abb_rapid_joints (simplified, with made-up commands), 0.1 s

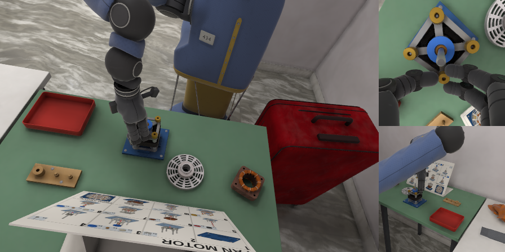R joints 132 34 -119 119 -70 28 124, 650 -149 95, 0 1 -100, 67 74 0, 8, tips 0 -17 159, 15 14 160, -15 13 161. Torso joints 443. Base. Camera 1002 61 688, -60 -7 -80, -29 95 13
MoveAbsJ [131.7,34.1,-119.1,119.2,-69.7,27.7,123.8], v10, fine, tool0;
g_MoveTo 7.8;
Set_thumb [0.0,-16.8,159.2];
Set_index [15.2,13.6,160.4];
Set_middle [-15.2,13.4,160.8];
Set_torso [443.1];
Set_base [0.0,0.0,0.0];

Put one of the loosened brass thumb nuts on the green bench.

g_MoveTo 0.0;
Set_thumb [0.0,-12.9,156.0];
Set_index [15.2,7.9,157.9];
Set_middle [-15.2,8.3,157.8];
